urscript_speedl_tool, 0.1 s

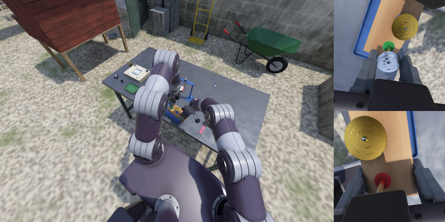R 125 791 458, -22 95 21, 69 0 73, 70. L 44 719 523, -1 100 -3, -49 -3 -87, 37. Base. Camera 1727, 0 85 53, 100 0 0

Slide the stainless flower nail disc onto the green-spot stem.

speedl(in_tool([0.000, 0.000, 0.000, 0.00, 0.00, 0.00]), a=5) # right
rq_move(93) # right
speedl(in_tool([-0.010, 0.002, 0.019, 0.00, 0.03, 0.00]), a=5) # left
rq_move(171) # left
set_base([0.000, 0.000, 0.00])
